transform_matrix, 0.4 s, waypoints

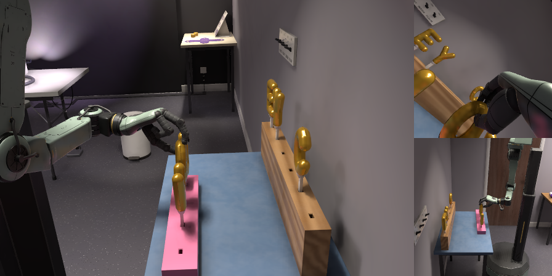R 332 220 240, 76 -5 -64, 64 20 74, 24, tips 20 32 148, 31 76 150, 8 75 150, -14 52 67. Base. Camera 701 -693 670, -27 88 -39, 96 28 -4
matrix: -0.086 0.639 0.764 0.332 0.979 0.196 -0.053 0.220 -0.183 0.744 -0.643 0.240; gripper: 0.024; thumb: 0.020 0.032 0.148; index: 0.031 0.076 0.150; middle: 0.008 0.075 0.150; ring: -0.014 0.052 0.067
base: 0.000 0.000 0.000

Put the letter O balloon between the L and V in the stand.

matrix: -0.085 0.642 0.762 0.332 0.979 0.195 -0.055 0.220 -0.185 0.742 -0.645 0.231; gripper: 0.010; thumb: 0.022 0.057 0.141; index: 0.029 0.065 0.146; middle: 0.008 0.063 0.146
